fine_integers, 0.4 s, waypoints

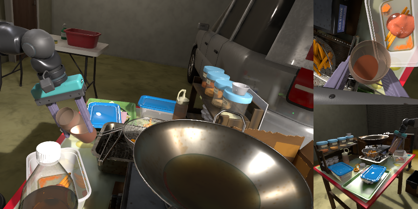R 678 -133 184, 35 14 -93, -93 -3 -36, 60. Camera 820 -769 565, 11 92 -38, 99 -5 16
67818,-13275,18377,-20210,19066,-2256,6008

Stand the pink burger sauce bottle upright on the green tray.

67786,-13426,18870,-20845,19410,-2835,5016
